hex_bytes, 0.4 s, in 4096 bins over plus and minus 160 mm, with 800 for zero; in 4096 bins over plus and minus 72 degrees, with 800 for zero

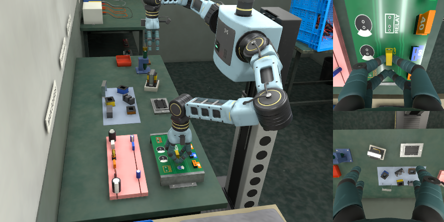R -51 549 1520, 0 100 0, 19 0 -98, 112, tips 19 -66 131, 19 66 131, -19 66 131, -19 -66 131. L 75 763 923, 0 100 1, 98 0 20, 6, tips 18 12 130, 19 -10 130, -19 -6 130, -19 4 130. Base. Camera 826, 2 52 85, 100 -4 0

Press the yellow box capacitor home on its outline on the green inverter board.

7FF7FB80280080080000080080080080080080080080080080080080080880583A8047FC801FFF800800800800800800800800800800800800800800800
